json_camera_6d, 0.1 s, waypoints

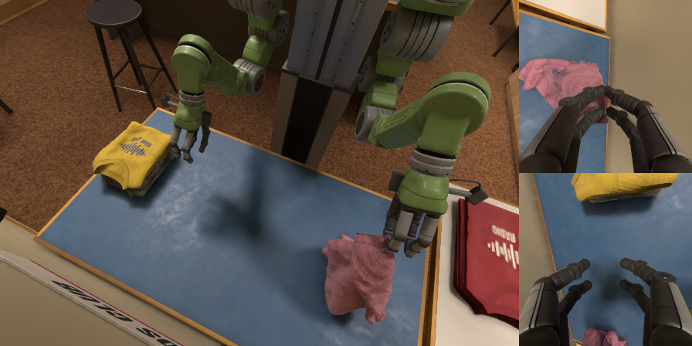R -194 -62 728, -19 76 62, 35 -54 77, 43, tips 19 -30 147, 18 30 147, -18 29 147, -18 -30 147. L 257 133 474, -11 92 36, -30 32 -90, 0, tips 18 3 147, 18 -6 149, -18 -7 148, -18 8 148. Base. Camera 1615, 6 -53 -85
{"right": {"position": [-0.194, -0.062, 0.728], "rotation": [-0.918, -0.364, 0.158, 0.347, -0.542, 0.765], "gripper": 0.043, "thumb": [0.019, -0.030, 0.147], "index": [0.018, 0.030, 0.147], "middle": [-0.018, 0.029, 0.147], "ring": [-0.018, -0.030, 0.147]}, "left": {"position": [0.257, 0.133, 0.474], "rotation": [0.948, 0.211, -0.238, -0.296, 0.317, -0.901], "gripper": 0.000, "thumb": [0.018, 0.003, 0.147], "index": [0.018, -0.006, 0.149], "middle": [-0.018, -0.007, 0.148], "ring": [-0.018, 0.008, 0.148]}, "base": [0.000, 0.000, 0.000]}

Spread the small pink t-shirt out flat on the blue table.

{"right": {"position": [-0.193, -0.062, 0.728], "rotation": [-0.918, -0.364, 0.159, 0.347, -0.542, 0.765], "gripper": 0.043, "thumb": [0.019, -0.030, 0.147], "index": [0.018, 0.030, 0.147], "middle": [-0.018, 0.030, 0.147], "ring": [-0.018, -0.030, 0.147]}, "left": {"position": [0.235, 0.106, 0.449], "rotation": [0.945, 0.245, -0.215, -0.276, 0.249, -0.928], "gripper": 0.000, "thumb": [0.018, -0.024, 0.129], "index": [0.018, 0.036, 0.118], "middle": [-0.018, 0.033, 0.119], "ring": [-0.018, -0.032, 0.119]}, "base": [0.000, 0.000, 0.000]}
